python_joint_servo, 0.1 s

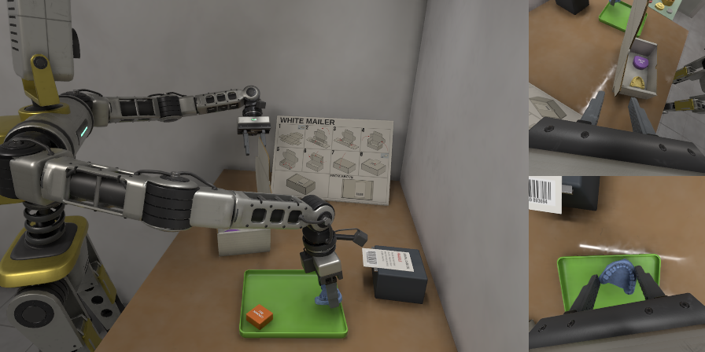R joints 85 32 -107 46 97 -62 17, 624 -323 57, 19 -1 -98, -5 -100 0, 63. L joints 78 33 -60 40 108 -97 -85, 578 232 194, -7 -66 -75, -100 7 3, 43. Torso joints 468. Base. Camera 336 -946 641, 21 89 -41, 97 -23 -1
right.servo_j([1.481, 0.563, -1.862, 0.808, 1.695, -1.088, 0.301])
right.gripper.move(0.063)
left.servo_j([1.355, 0.572, -1.049, 0.703, 1.879, -1.689, -1.481])
left.gripper.move(0.043)
torso.move(0.468)
base.move(0.000, 0.000, 0.000)

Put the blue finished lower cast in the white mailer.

right.servo_j([1.497, 0.568, -1.856, 0.816, 1.693, -1.108, 0.304])
right.gripper.move(0.049)
left.servo_j([1.356, 0.571, -1.049, 0.701, 1.878, -1.689, -1.482])
